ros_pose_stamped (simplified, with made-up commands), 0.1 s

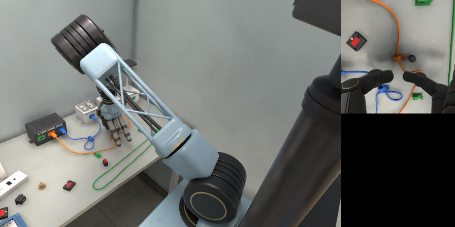R 708 -210 52, -1 0 -100, -99 17 1, 18, tips 0 -22 157, 30 125 157, 0 20 160, -30 124 157. Base. Camera -37 425 879, 43 -69 -58, -79 -60 12
pose: {position: {x: 0.7082, y: -0.2101, z: 0.0516}, orientation: {x: 0.645, y: -0.764, z: -0.004, w: 0.005}}
gripper: {position: 0.0185}
thumb: {thumb_x: 0.0000, thumb_y: -0.0219, thumb_z: 0.1574}
index: {index_x: 0.0303, index_y: 0.1247, index_z: 0.1570}
middle: {middle_x: 0.0000, middle_y: 0.0199, middle_z: 0.1602}
ring: {ring_x: -0.0303, ring_y: 0.1243, ring_z: 0.1569}
base: {forward: 0.0000, left: 0.0000, turn_left: 0.000}

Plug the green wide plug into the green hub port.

pose: {position: {x: 0.7070, y: -0.2103, z: 0.0547}, orientation: {x: 0.645, y: -0.764, z: -0.001, w: 0.002}}
gripper: {position: 0.0181}
thumb: {thumb_x: 0.0000, thumb_y: -0.0221, thumb_z: 0.1583}
index: {index_x: 0.0303, index_y: 0.1242, index_z: 0.1573}
middle: {middle_x: 0.0000, middle_y: 0.0202, middle_z: 0.1603}
ring: {ring_x: -0.0303, ring_y: 0.1243, ring_z: 0.1573}
